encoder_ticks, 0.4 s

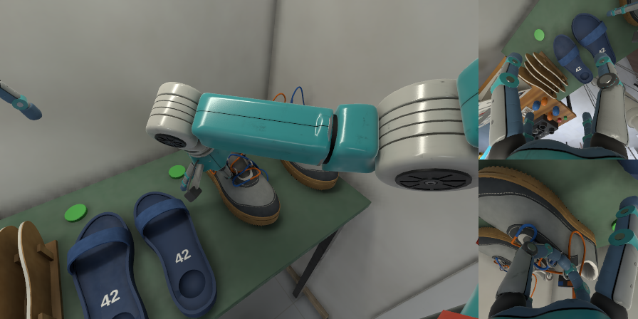R joints 24 11 -38 80 -5 -97 45, 451 -226 102, 24 -43 -87, 96 -4 28, 0, tips 0 -5 111, 96 0 108, 0 7 112, -92 0 112. L joints 74 30 -69 84 -101 89 -23, 479 88 312, 0 0 -100, 0 -100 0, 126, tips 0 73 123, 73 0 123, 0 -73 123, -73 0 123. Torso joints 665. Base. Head -36 44. Camera 142 -48 463, 58 -42 -70, -59 -81 0
2323,2179,1611,2957,1990,945,2563,0,0,-5,111,96,0,108,0,7,112,-92,0,112,2886,2390,1264,3008,897,3063,1787,126,0,73,123,73,0,123,0,-73,123,-73,0,123,665,0,0,2048,1638,2553

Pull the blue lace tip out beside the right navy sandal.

2302,2175,1645,2979,2004,985,2597,0,0,2,108,92,0,112,0,-2,107,-93,0,112,2886,2390,1264,3008,897,3063,1786,126,0,73,123,73,0,123,0,-73,123,-73,0,123,665,0,0,2048,1639,2554
